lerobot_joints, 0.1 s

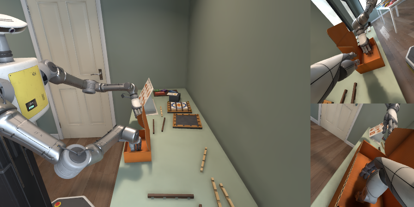R joints 45 16 -66 80 58 -48 -17, 578 96 799, 0 0 -100, 18 98 0, 48, tips 13 19 135, 25 83 136, 7 83 136, -11 84 131. L joints 23 54 -20 91 91 -71 -57, 591 376 905, 3 -6 -100, -30 95 -7, 39, tips 31 -105 101, 26 -155 104, 3 -165 111, -19 -157 105. Torso joints 836. Base. Camera 651 -824 1524, 7 92 -39, 100 -8 -2
{"right_j1.pos": 45.1, "right_j2.pos": 16.0, "right_j3.pos": -66.2, "right_j4.pos": 79.9, "right_j5.pos": 57.8, "right_j6.pos": -48.1, "right_j7.pos": -17.4, "right_grip.pos": 46, "right_thumb_x.pos": 13.3, "right_thumb_y.pos": 18.6, "right_thumb_z.pos": 134.5, "right_index_x.pos": 24.9, "right_index_y.pos": 82.9, "right_index_z.pos": 135.8, "right_middle_x.pos": 6.7, "right_middle_y.pos": 83.2, "right_middle_z.pos": 135.5, "right_ring_x.pos": -11.2, "right_ring_y.pos": 83.9, "right_ring_z.pos": 131.3, "left_j1.pos": 22.5, "left_j2.pos": 53.8, "left_j3.pos": -20.3, "left_j4.pos": 91.4, "left_j5.pos": 91.0, "left_j6.pos": -70.8, "left_j7.pos": -57.0, "left_grip.pos": 37, "left_thumb_x.pos": 30.5, "left_thumb_y.pos": -104.9, "left_thumb_z.pos": 100.7, "left_index_x.pos": 26.1, "left_index_y.pos": -154.8, "left_index_z.pos": 104.4, "left_middle_x.pos": 3.4, "left_middle_y.pos": -164.9, "left_middle_z.pos": 110.8, "left_ring_x.pos": -19.1, "left_ring_y.pos": -156.8, "left_ring_z.pos": 105.1, "t1.pos": 836.2, "forward.pos": 0.0, "left.pos": 0.0, "turn_left.pos": 0.0}

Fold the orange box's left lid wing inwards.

{"right_j1.pos": 44.8, "right_j2.pos": 15.4, "right_j3.pos": -66.7, "right_j4.pos": 78.2, "right_j5.pos": 57.9, "right_j6.pos": -47.4, "right_j7.pos": -18.2, "right_grip.pos": 44, "right_thumb_x.pos": 14.3, "right_thumb_y.pos": 23.4, "right_thumb_z.pos": 134.1, "right_index_x.pos": 24.8, "right_index_y.pos": 85.6, "right_index_z.pos": 136.2, "right_middle_x.pos": 7.2, "right_middle_y.pos": 84.6, "right_middle_z.pos": 136.3, "right_ring_x.pos": -11.2, "right_ring_y.pos": 83.8, "right_ring_z.pos": 131.3, "left_j1.pos": 21.6, "left_j2.pos": 52.4, "left_j3.pos": -21.9, "left_j4.pos": 96.8, "left_j5.pos": 88.1, "left_j6.pos": -69.3, "left_j7.pos": -52.1, "left_grip.pos": 38, "left_thumb_x.pos": 30.5, "left_thumb_y.pos": -105.1, "left_thumb_z.pos": 100.5, "left_index_x.pos": 30.3, "left_index_y.pos": -155.3, "left_index_z.pos": 104.7, "left_middle_x.pos": 4.7, "left_middle_y.pos": -164.8, "left_middle_z.pos": 110.9, "left_ring_x.pos": -18.9, "left_ring_y.pos": -156.3, "left_ring_z.pos": 105.2, "t1.pos": 835.3, "forward.pos": -0.1, "left.pos": -0.1, "turn_left.pos": 0.0}
